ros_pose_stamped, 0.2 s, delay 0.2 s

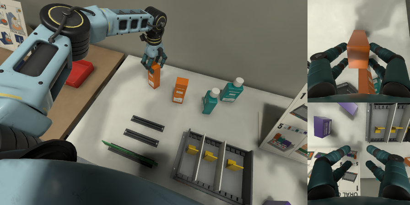R 342 -334 1155, 0 0 -100, 0 100 0, 30, tips 19 -23 131, 19 23 131, -19 23 131, -19 -23 131. L 609 218 991, 0 0 -100, 88 -48 0, 39, tips 19 27 131, 19 -29 131, -19 -29 131, -19 28 131. Base. Head 22 57. Camera 119 25 1484, 50 20 -84, 37 -93 0
right_pose: {position: {x: 0.3417, y: -0.3343, z: 1.1554}, orientation: {x: 0.000, y: 1.000, z: 0.001, w: 0.000}}
right_gripper: {position: 0.0302}
right_thumb: {thumb_x: 0.0186, thumb_y: -0.0233, thumb_z: 0.1312}
right_index: {index_x: 0.0186, index_y: 0.0231, index_z: 0.1313}
right_middle: {middle_x: -0.0186, middle_y: 0.0231, middle_z: 0.1313}
right_ring: {ring_x: -0.0186, ring_y: -0.0234, ring_z: 0.1314}
left_pose: {position: {x: 0.6091, y: 0.2183, z: 0.9912}, orientation: {x: -0.860, y: -0.511, z: 0.001, w: 0.002}}
left_gripper: {position: 0.0391}
left_thumb: {thumb_x: 0.0189, thumb_y: 0.0266, thumb_z: 0.1313}
left_index: {index_x: 0.0186, index_y: -0.0287, index_z: 0.1313}
left_middle: {middle_x: -0.0186, middle_y: -0.0285, middle_z: 0.1312}
left_ring: {ring_x: -0.0186, ring_y: 0.0283, ring_z: 0.1313}
base: {forward: 0.0000, left: 0.0000, turn_left: 0.000}
head: {pan: 0.378, tilt: 0.994}

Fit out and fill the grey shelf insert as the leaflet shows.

right_pose: {position: {x: 0.3418, y: -0.3344, z: 1.1553}, orientation: {x: 0.000, y: 1.000, z: 0.001, w: 0.001}}
right_gripper: {position: 0.0301}
right_thumb: {thumb_x: 0.0186, thumb_y: -0.0233, thumb_z: 0.1308}
right_index: {index_x: 0.0186, index_y: 0.0230, index_z: 0.1314}
right_middle: {middle_x: -0.0186, middle_y: 0.0230, middle_z: 0.1314}
right_ring: {ring_x: -0.0186, ring_y: -0.0233, ring_z: 0.1314}
left_pose: {position: {x: 0.6092, y: 0.2181, z: 0.9916}, orientation: {x: -0.860, y: -0.511, z: 0.001, w: 0.001}}
left_gripper: {position: 0.0198}
left_thumb: {thumb_x: 0.0185, thumb_y: 0.0140, thumb_z: 0.1275}
left_index: {index_x: 0.0186, index_y: -0.0097, index_z: 0.1265}
left_middle: {middle_x: -0.0186, middle_y: -0.0099, middle_z: 0.1265}
left_ring: {ring_x: -0.0186, ring_y: 0.0103, ring_z: 0.1265}
